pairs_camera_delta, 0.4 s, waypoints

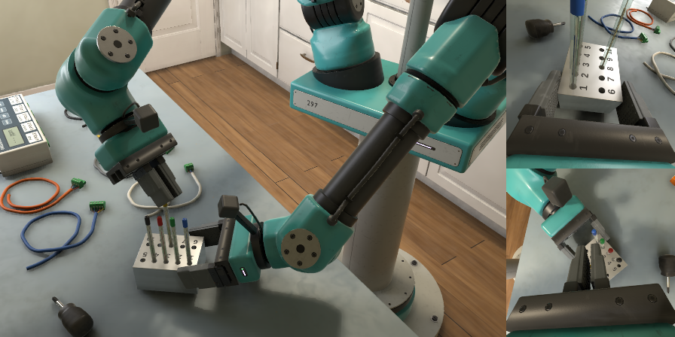R -125 36 712, 55 83 7, -62 46 -63, 6. L -90 136 771, -95 20 26, 10 -59 80, 75. Camera 606, 0 -81 -59

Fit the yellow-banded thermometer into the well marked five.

R: position x=-2 y=-31 z=-26 grip=-6 | L: position x=+0 y=+0 z=+0 rotation rx=+0.1 ry=-0.1 rz=+0.0 grip=-10
